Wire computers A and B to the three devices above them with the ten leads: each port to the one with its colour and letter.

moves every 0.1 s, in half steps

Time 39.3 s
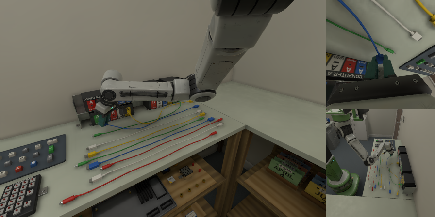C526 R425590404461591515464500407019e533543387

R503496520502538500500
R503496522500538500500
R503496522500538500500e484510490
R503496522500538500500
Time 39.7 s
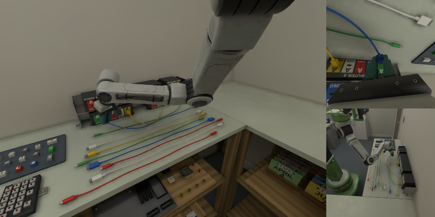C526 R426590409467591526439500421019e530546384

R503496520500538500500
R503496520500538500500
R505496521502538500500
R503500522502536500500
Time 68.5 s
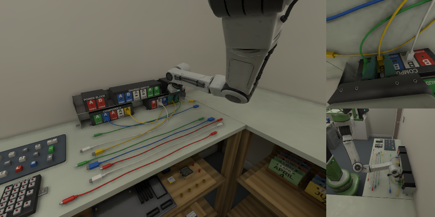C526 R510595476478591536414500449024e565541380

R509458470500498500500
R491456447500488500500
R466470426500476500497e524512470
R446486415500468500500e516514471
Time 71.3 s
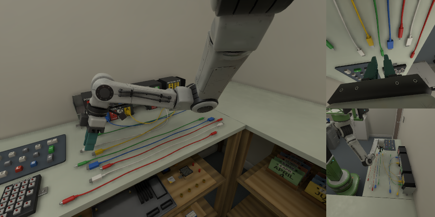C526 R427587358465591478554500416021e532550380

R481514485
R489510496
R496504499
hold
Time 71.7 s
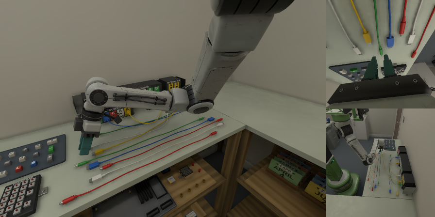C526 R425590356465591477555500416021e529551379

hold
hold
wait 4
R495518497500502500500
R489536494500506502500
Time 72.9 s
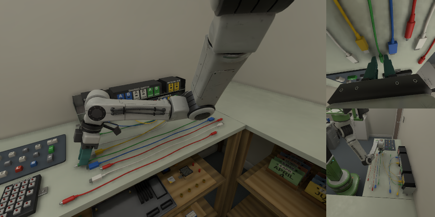C526 R422600354463591479551500414021e529554374

R498508498
hold
hold
R500500500500500500479
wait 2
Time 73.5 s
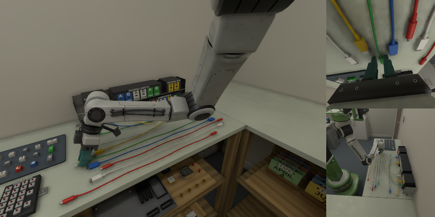C526 R422601354463591479551500414021e528555373

hold
hold
hold
hold
hold
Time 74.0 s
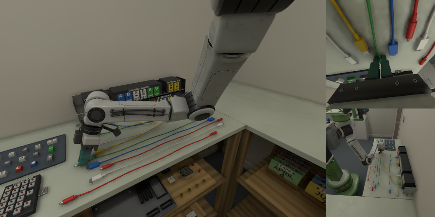C526 R422601354463591479551500414010e528555373

R500472502500502500500
R501450506500504500500
R499454520500516500500e500492510
R496474537498530500500
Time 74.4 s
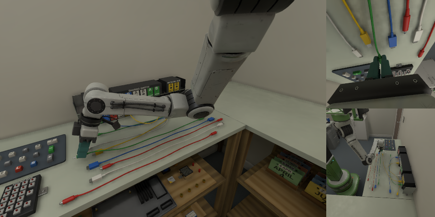C526 R422593357462591482543500410010e528553375

R495488545498538500500
R495496545500538500500
R495498545502538500500
R495496545502538500500
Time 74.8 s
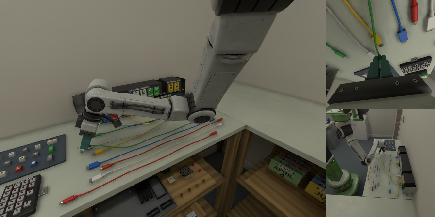C526 R421592367458590493517500401010e529556371

R497496547500538500500
R497496547500536500500
R497496547500538500500
R497496545500538500500
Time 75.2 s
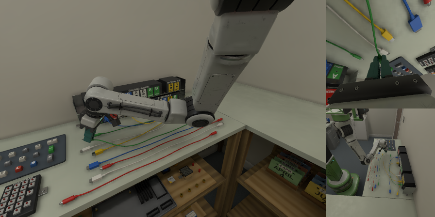C526 R420591376458591503492500400010e527558368

R497496545500538500500e489504496
R497496545502536500500e488500500
R497496545502536500500
R497496545500538500500
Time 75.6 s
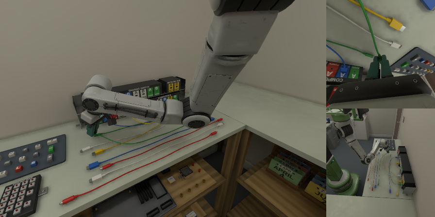C526 R419591387461591516462500407010e525558367

R499496545500538500500
R499496547500538500500
R499496545500538500500
R499496545500536500500
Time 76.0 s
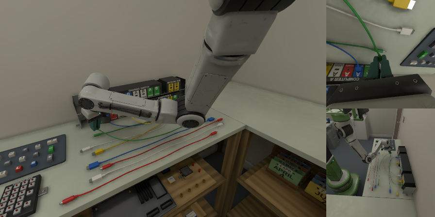C526 R419590397467591526438500422010e520558367

R499496545502536500500
R499496545502538500500e478488514
R499496545500538500500e478486516
R499500545500536500500e476486514
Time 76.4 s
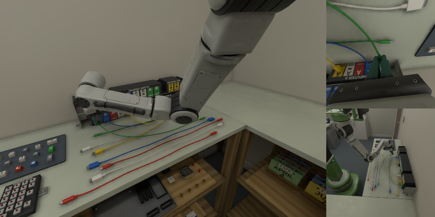C526 R419589406475591534419500441010e515555370

R492516542500524500500e480488511
R486530539500512502500e482490511
R487526532502506502500
R489516520
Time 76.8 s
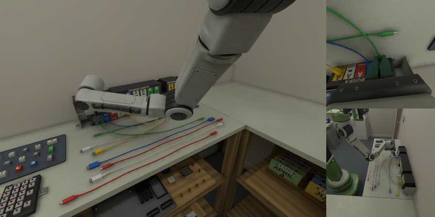C526 R416595414478590537414500450010e511553372

R494506511500500500500
R497502505
R498498500
hold
hold
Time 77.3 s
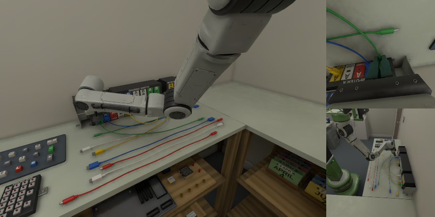C526 R416595415478591537414500449010e510552373

hold
R500500502
R499498504
R495498507
R493498507
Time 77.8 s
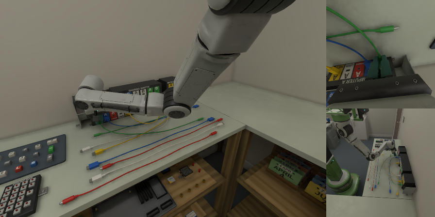C526 R415595416478591537414500449010e509552374

R495500509
R495500509
R493500509
R494498511
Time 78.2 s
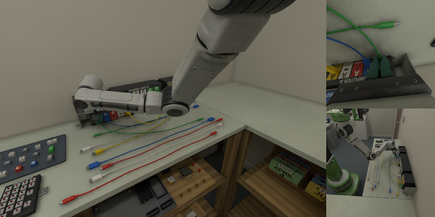C526 R414595418479591536414500449010e508551375

R494498511
R494498511
R492500513
R491500518
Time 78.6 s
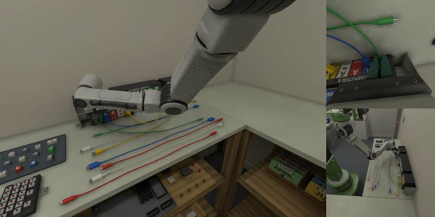C526 R413595419479591536414500449010e507549376

R491500518
R491498518
hold
R500500500500500500500
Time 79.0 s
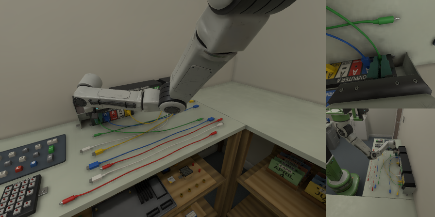C526 R413595419480592534414500449010e506548376

R500500502502500502500
hold
R498500502502500502500
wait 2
R500498502505500503510
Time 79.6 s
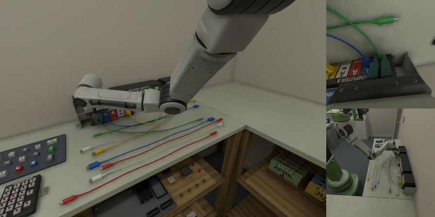C526 R413595419480591535414500449010e506549376

R502498500
hold
R502498500500500500500
hold
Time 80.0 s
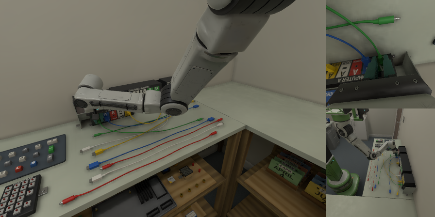C526 R413595419478591537414500449020e507550375

hold
hold
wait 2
R510476486
R524456476500504500500
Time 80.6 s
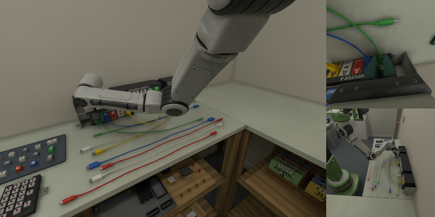C526 R414592417478591537414500449020e508550375

R555456479500514500500
R588472490500526500510e550532472
R608486501500534500500
R615496508500538498500
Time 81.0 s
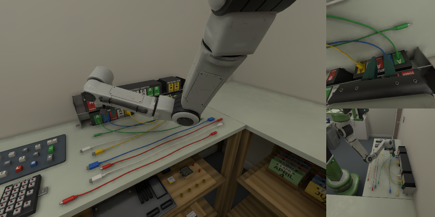C526 R433586416485590540406499467027e517557369

R615500510500540498500
R617500510500540500500e541532441
R617500508500540500500e537530439
R617500508500540498500e528526437
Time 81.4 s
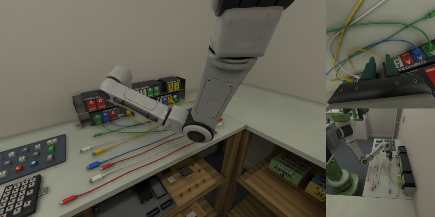C526 R454586418495591542400499491030e526564356

R617502508500540498500e518524434
R617502510500540498500e512520433
R617500508500538498500e504518437
R617500508500538498500
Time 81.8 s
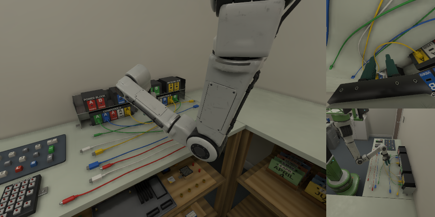C526 R482586420509591541403499523030e529568342

R617500508500540498500
R617500508500540498500
R618500505500540498500
R616500506500540498500
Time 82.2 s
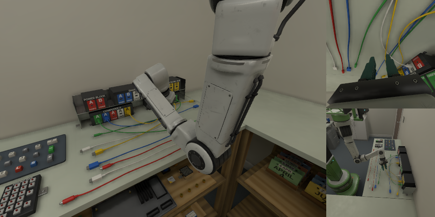C526 R503586421519591537411500546030e527570333

R616500506500540498500
R616500506500538500500
R614500506500538500500
R612498506500538498500
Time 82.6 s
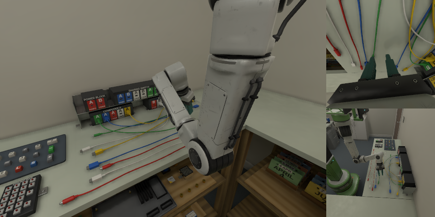C526 R531586422530591529430500572030e528570331

R612498506500538498500
R610500505500538500500
R594504505500530500500
R574508504500522498500
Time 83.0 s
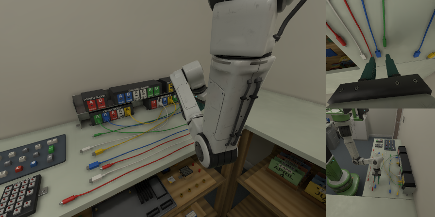C526 R552587423536591521450500586030e533570335

R547512505
R527514506502504500500
R511510504
R502504502500500500500
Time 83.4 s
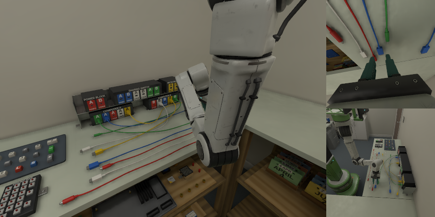C526 R557589424537591520453500588030e534570336

hold
R500500500
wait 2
R507518503500496500500
R511536506500494500500
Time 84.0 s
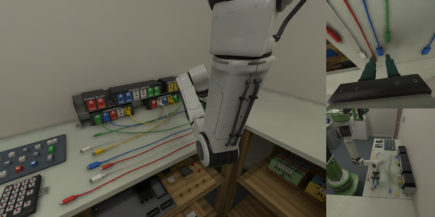C526 R558592425537591520451500587030e534570335

R513546506500494500500
R511544504
R507532503500498500500
R505518503
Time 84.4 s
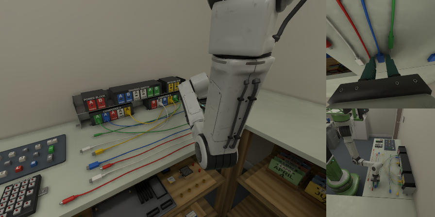C526 R560600426536591521449500586030e532570333

R502508502
R500502500
hold
R500500500500500500470
R500500500
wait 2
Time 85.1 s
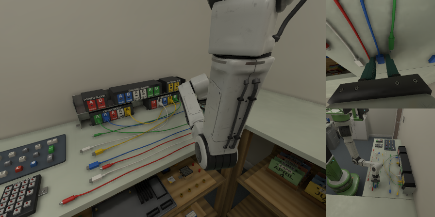C526 R560601426536591521449500586030e532570333

hold
hold
hold
hold
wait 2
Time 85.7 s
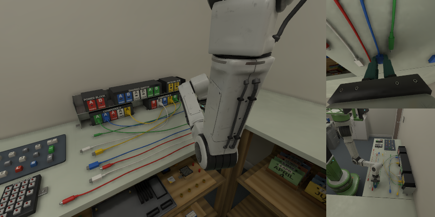C526 R560601426536591521449500586019e532570333

R498472500500498500500
R494450503500496500500
R480456515500484500500
R466476526500470500500e514498510
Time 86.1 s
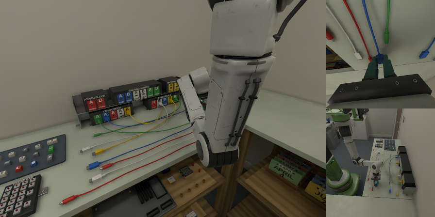C526 R557593428534591524442500582019e534570335

R456488531500462500500
R458492531500462500500
R454496532500462500500
R456496529500462502500
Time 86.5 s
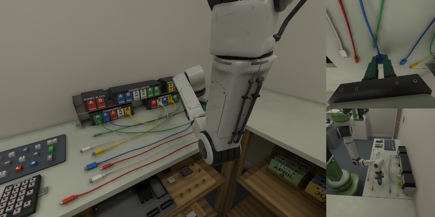C526 R549592434528591532424501565019e536569337

R458496527500462502500
R459496525500462500500
R459496523502462500500
R461496522500464500500
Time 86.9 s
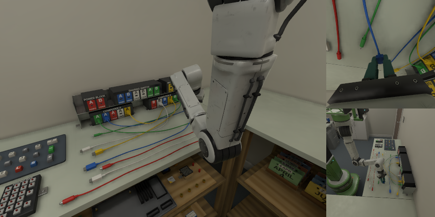C526 R539591440516591539408500538019e537569339

R463496520500464500500
R463496520500462500500
R460496518500462502500
R460496518500462502500
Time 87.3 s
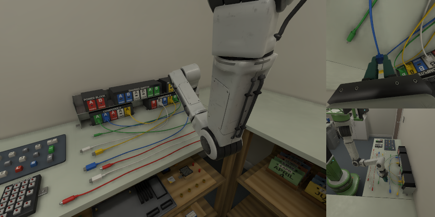C526 R532591444506591541401500515019e538568342

R459496523500462500500e522492521
R456496527500464500500
R454496532500464500500
R451496534500462502500
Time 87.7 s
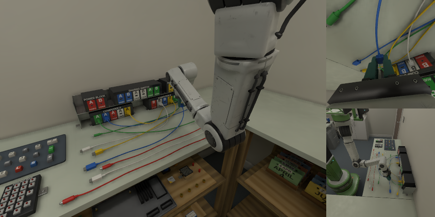C526 R523590450495591542401500488019e543566348

R449496538500462502500
R448494541500462500500
R446496543500462500500
R448500543500464502500e521470557
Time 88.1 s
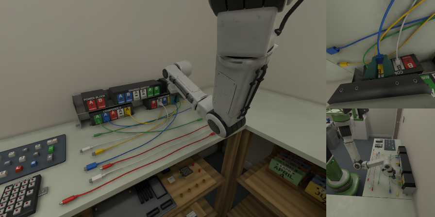C526 R512589458484591538408500460019e548561359

R458516541500476502500e514474548
R470530537500488500500
R478528530
R487516520
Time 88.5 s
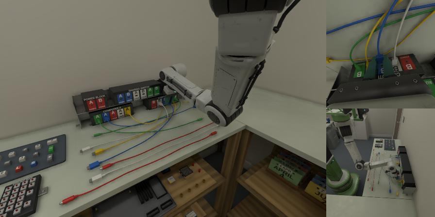C526 R504594466479591536414500450019e549556368

R494504511
R499500506
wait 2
R500500498
hold
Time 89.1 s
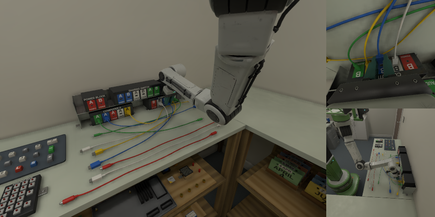C526 R503595468479591536414500450019e548556369

R500500498
R500500498
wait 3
R498498502502498500500
R495496507
R495498509
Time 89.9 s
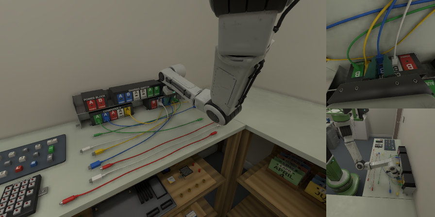C526 R503595468479591537414500449019e548555369

R495498509
R493500509
R493498509
R494498511
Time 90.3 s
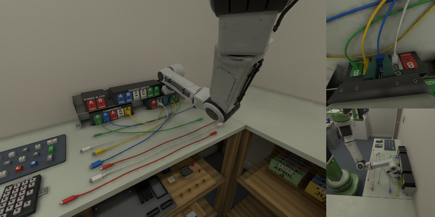C526 R502595470479591536414500449019e548554371

R492498511
R492498513502500502500
R490498516
R490498516
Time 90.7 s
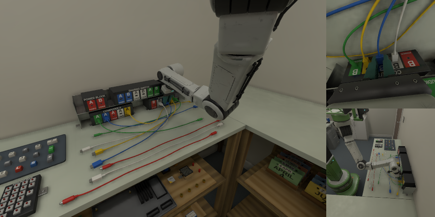C526 R501595471479591535414500449019e547553373

R490498516
hold
R500500500500500500500
R498500500502500502500
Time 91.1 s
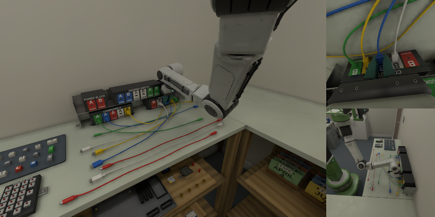C526 R501595471480592534414500449019e547553374

hold
hold
hold
hold
R498498500504500501510
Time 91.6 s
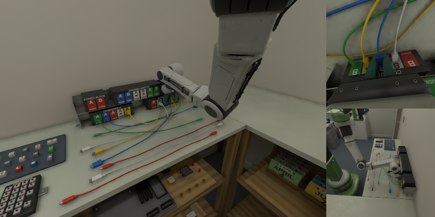C526 R501595471479591535414500449019e547553374

R498498498
R500498498
hold
hold
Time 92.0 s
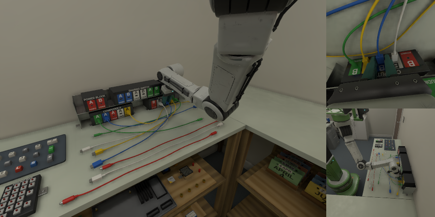C526 R501595471479591537414501449026e547554372

R500500498
hold
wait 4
R502498502
hold
